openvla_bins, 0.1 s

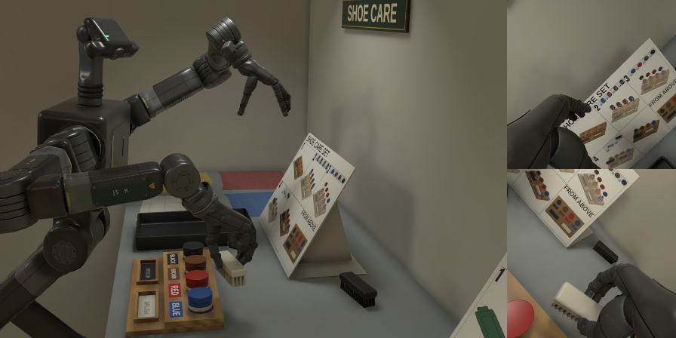R -47 185 1199, 1 97 25, 91 -11 39, 28, tips 15 25 124, 23 68 125, 6 67 125, -11 42 56, -22 42 51. L 26 -151 1553, -1 97 26, -100 -1 2, 96, tips 15 12 123, 21 -106 124, 4 -106 125, -13 -107 122, -28 -104 102. Base. Camera 602, 0 -97 -25

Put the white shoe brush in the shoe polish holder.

113 128 128 128 135 130 35 128 128 128 128 128 128 128 128 128 128 128 128 128 128 128 128 128 128 128 128 128 255 128 128 128 128 128 128 128 128 128 128 128 128 128 128 128 128 128 128
